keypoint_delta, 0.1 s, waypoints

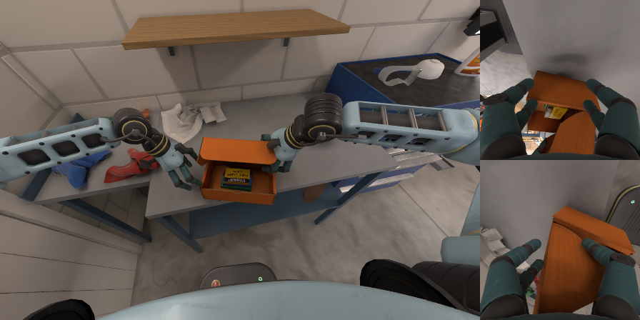R 87 389 316, -31 90 30, 18 37 -91, 58, tips 18 -35 131, 19 39 130, -19 33 131, -19 -34 132. L -153 434 287, 39 92 4, -18 3 98, 75, tips 19 46 131, 19 -46 131, -19 -44 132, -19 46 131. Base. Head -6 52. Camera 517, 0 79 62, 100 0 0

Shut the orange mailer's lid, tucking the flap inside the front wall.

R497502503503505487498494514t500500500i500493501m500501500r500501499 L497502502501500496499501504t500500500i500501500m500507502r500500500 B500500500 E503496
